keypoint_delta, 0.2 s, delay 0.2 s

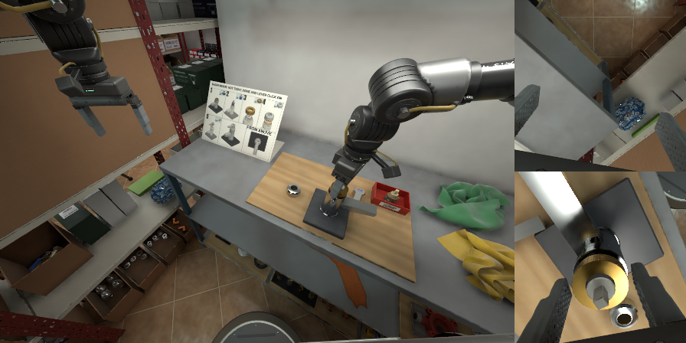R 247 392 337, 0 100 0, -72 0 -70, 58. L -346 234 396, 0 100 0, -100 0 -4, 110. Base. Camera 543, 0 70 72, 100 0 0

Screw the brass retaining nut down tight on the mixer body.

R500502499474500518526500483 L500500500 B500500500
